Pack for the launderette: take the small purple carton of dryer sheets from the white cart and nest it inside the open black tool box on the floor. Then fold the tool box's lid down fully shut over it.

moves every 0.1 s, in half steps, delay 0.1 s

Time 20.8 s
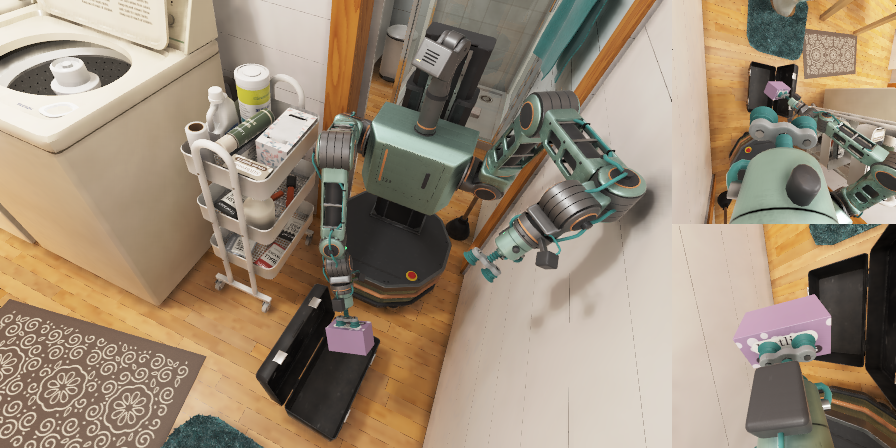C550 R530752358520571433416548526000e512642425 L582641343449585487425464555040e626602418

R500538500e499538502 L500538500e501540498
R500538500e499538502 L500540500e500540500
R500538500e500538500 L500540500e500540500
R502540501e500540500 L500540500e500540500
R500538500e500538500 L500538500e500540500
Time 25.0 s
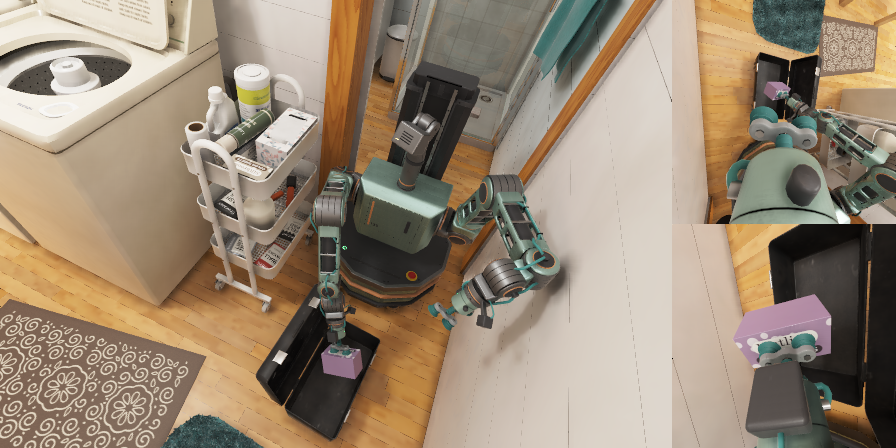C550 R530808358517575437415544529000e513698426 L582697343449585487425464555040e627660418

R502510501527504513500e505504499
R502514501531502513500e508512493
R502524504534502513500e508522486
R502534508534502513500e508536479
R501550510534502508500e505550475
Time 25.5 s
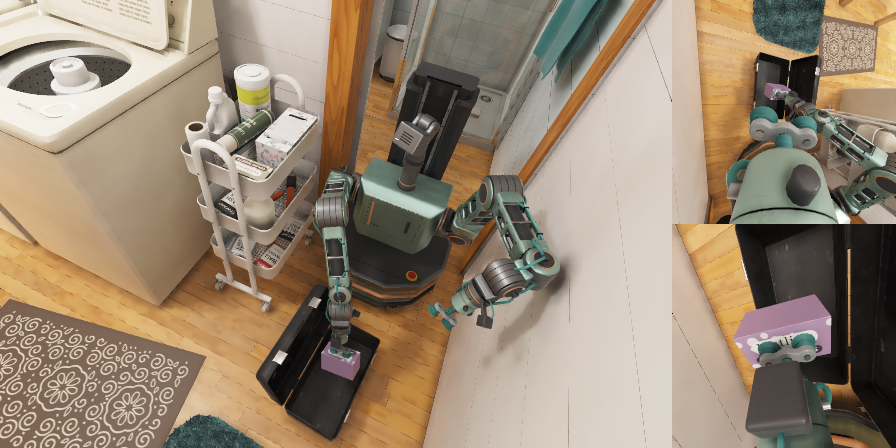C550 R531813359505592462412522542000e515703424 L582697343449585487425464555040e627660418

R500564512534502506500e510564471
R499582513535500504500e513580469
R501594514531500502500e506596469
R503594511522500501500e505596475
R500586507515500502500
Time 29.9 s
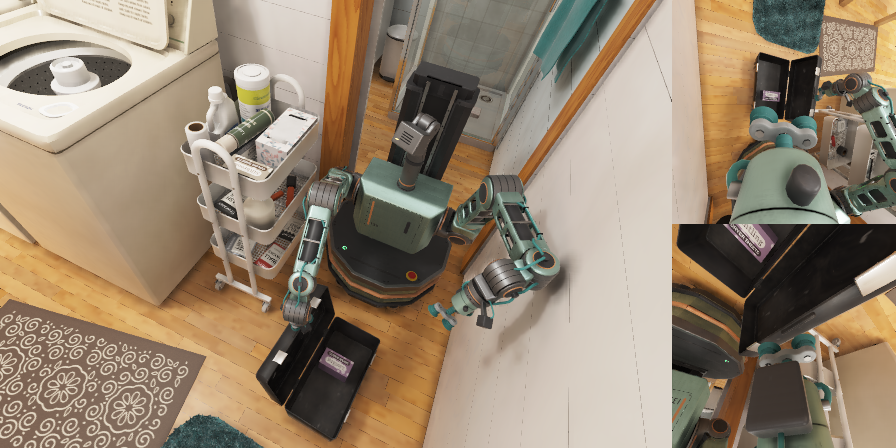C550 R494776372508597525418521446040e508691432 L582698343449585487425464555040e627660418

R452454512505460487500
R462464510504470489500
R478480506504482493500
R495494501
hold
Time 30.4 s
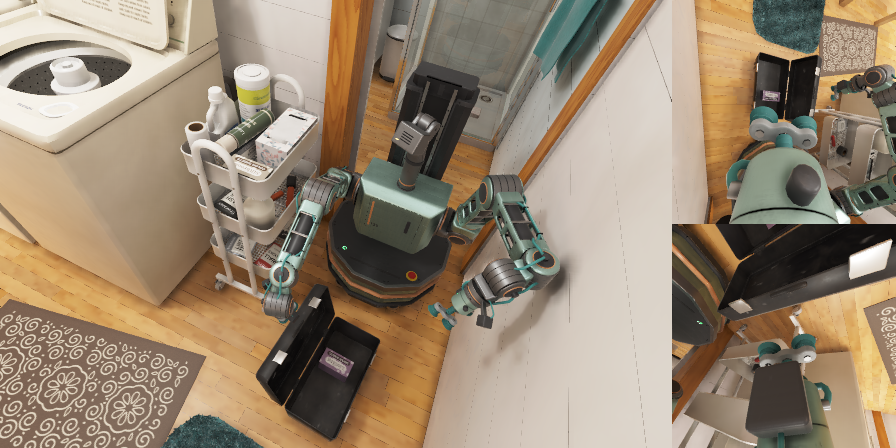C550 R484767374510594531439531427040e504691433 L582698343449585487425464555040e627660418

hold
R500500500
R494508499497500501500
R477524492493500505500
R459546483486502508500
R443564479478500510500e493528484
R434576478471500511500e494536478
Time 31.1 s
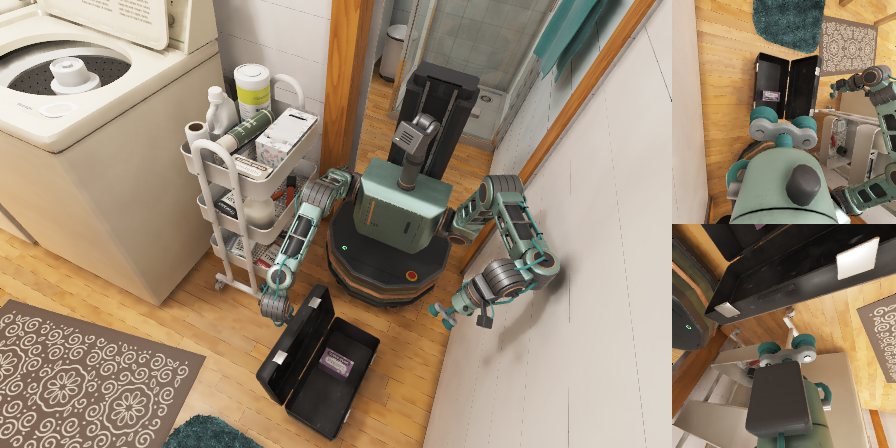C550 R479772372506596526438525426040e503693432 L582698343449585487425464555040e627660418

R433578480466500506500e492540477
R438574483465502501500e491544479
R451564488464502495500e494546478
R468552495467502490500e498546480
R483536502471504486500e497544482
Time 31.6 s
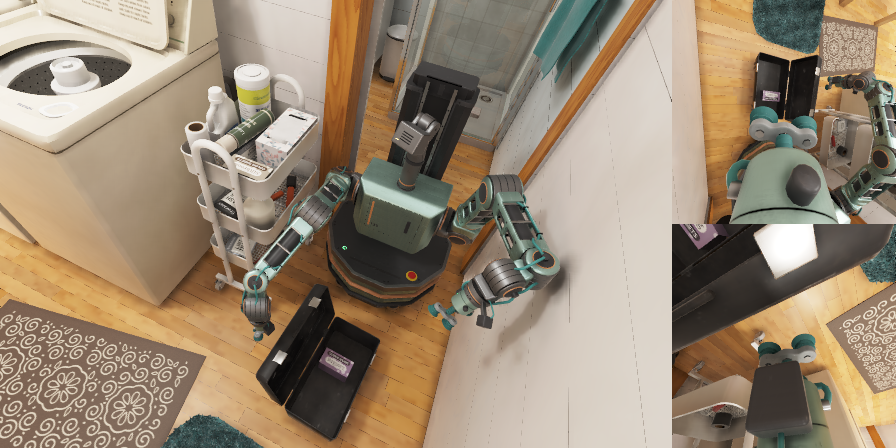C550 R462792367503600496437499422040e500705426 L582698343449585487425464555040e627660418

R492524507476506482500e496540486
R500514507480506482500e497532489
R504506505487506486500e498522492
R502502504493504492500
hold
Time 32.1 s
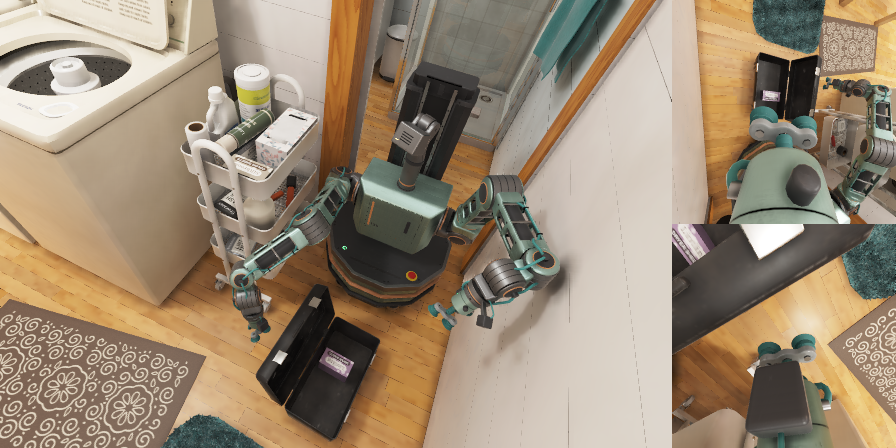C550 R461799369517595475433493427040e500715422 L582697343449585487425464555040e627660418

hold
hold
R514508504494498494460
R529518505489498491500e507494500
R543526506482498487500e512492500
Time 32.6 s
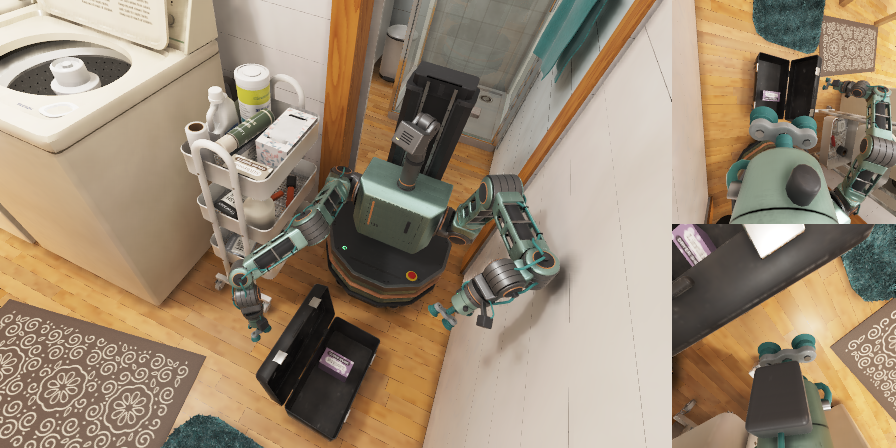C550 R463800369521594472433493426040e500715422 L582698343449585487425464555040e627660418

R554526506479498484500e505488503
R556502495480494482500e491482508
R553474480481490480500e481482512
R550468473482488478500e472484516
R553472473485488478500e469492514
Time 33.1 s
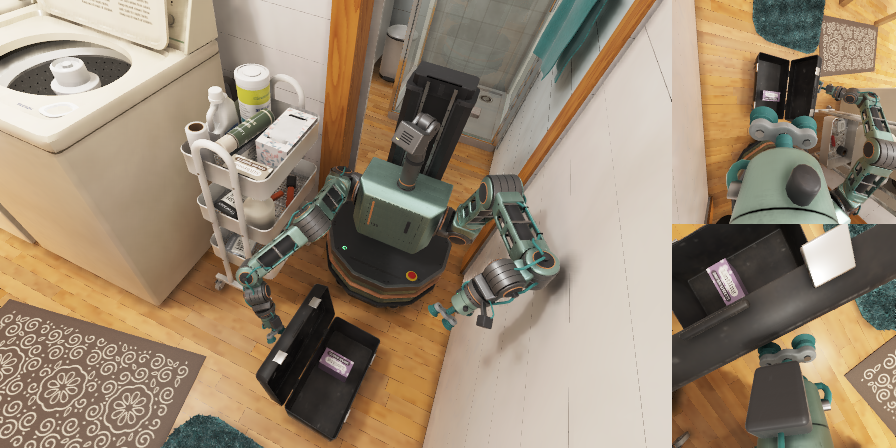C550 R475801368535584458435490425000e500711424 L582697343449585487425464555040e627660418

R554476471485488478500e471502511
R554484471486488476500e465510512
R555490472484488475500e459518511
R556492470484488475500e460526509
R555496472487490474500e464540502
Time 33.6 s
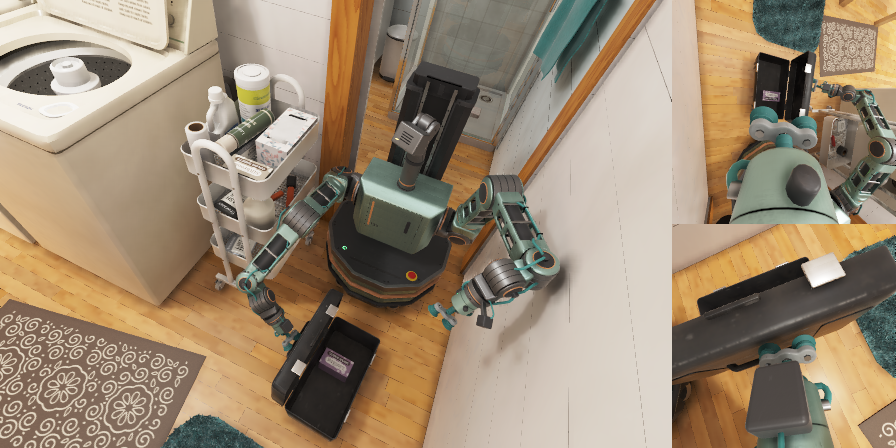C550 R490796360557567453442493419000e490712427 L582697343449585487425464555040e627660418

R553502473489490475500
R549506475494492487500
R542508478502494501500
R545510478509496512500
R548512477513496521500
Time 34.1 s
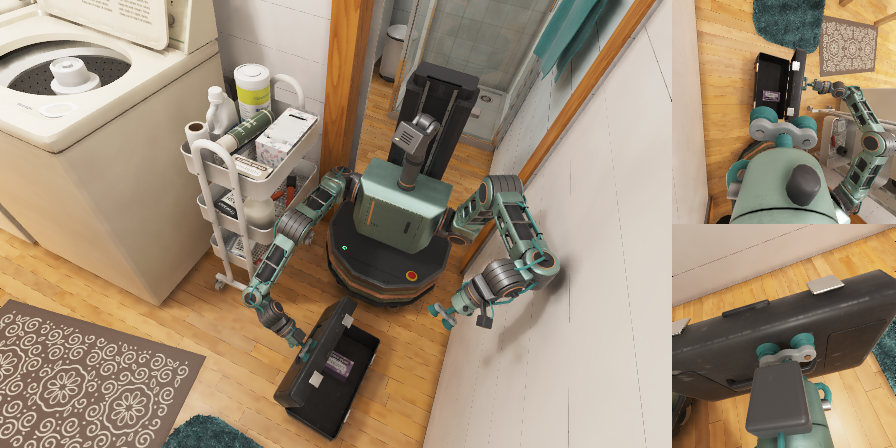C550 R506798352570556456449496414000e490720424 L582698343449585487425464555040e627660418

R549514475516496525500
R548518477517494523500
R541522480514494520500
R534520485511494513500
R520514493506496506500
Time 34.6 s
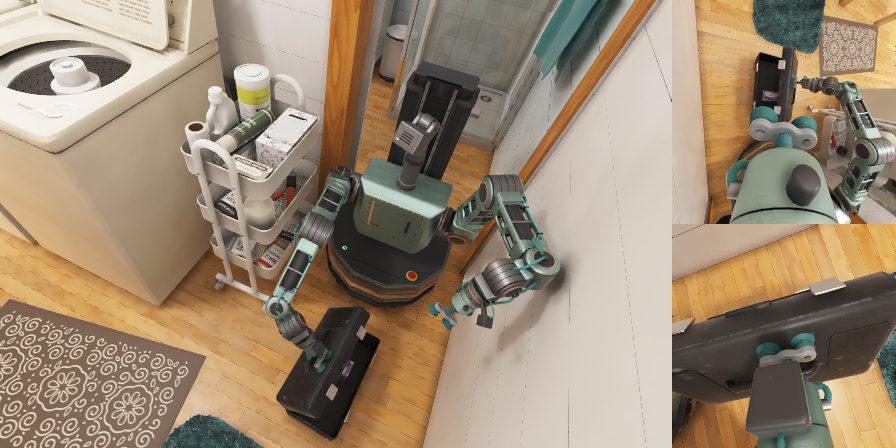C550 R518801346555576466451496413000e507718420 L582697343449585487425464555040e627660418

R507508500503496499500
hold
hold
R512514495505496503500
R525524489510494510500
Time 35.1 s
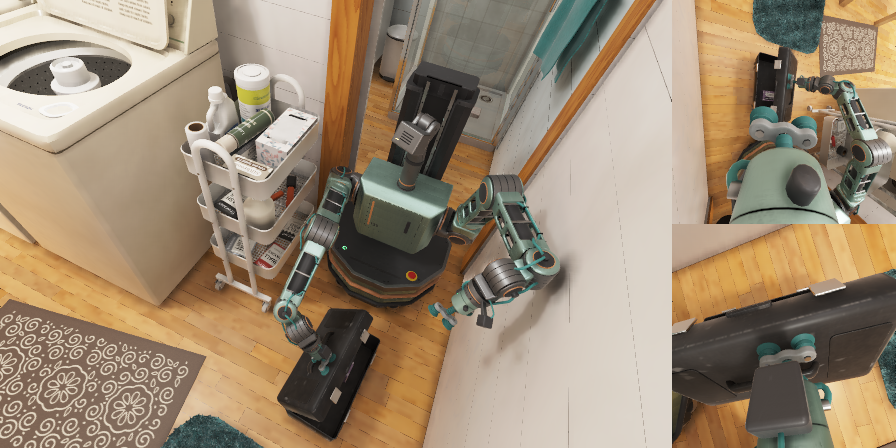C550 R520803344552580469452497412000e509718419 L582697343449585487425464555040e627660418

R533534487513494514500
R534540485514494515500
R533546487515494518500
R530550487512496519500
R526552487510498519500
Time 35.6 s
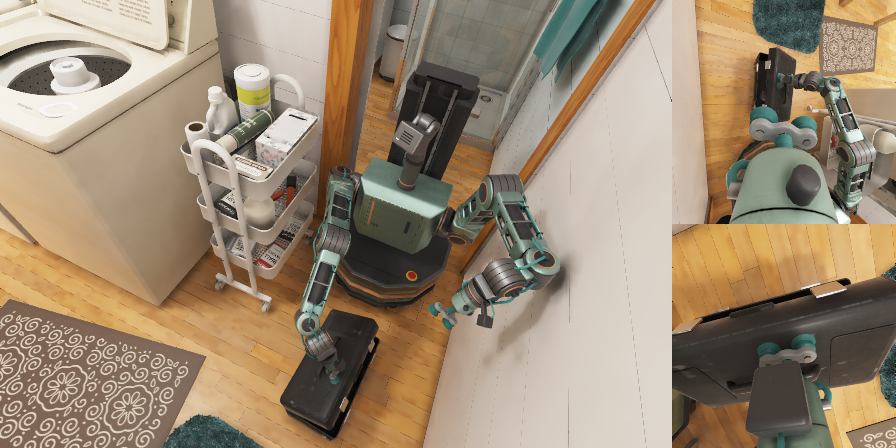C550 R529810340537591480454499411000e518724416 L582697343449585487425464555040e627660418

R523554488508500518500
R521554487505500519500e519536495
R519552488503500518500e513522498
R515544490501498514500e510520499
R510536494500498512500e505518499
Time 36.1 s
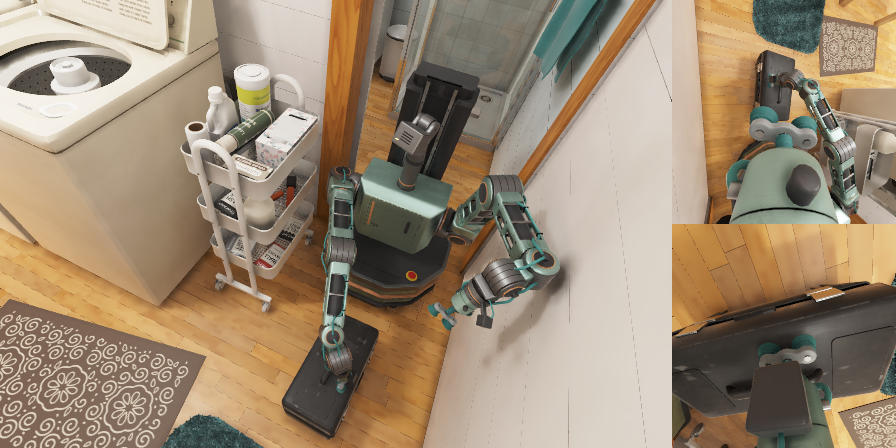C550 R536824336516598490454498411000e525738414 L582697343449585487425464555040e627660418

R504528498e500512500
R500522500
R500526500
R497526501
R497522501495500497500
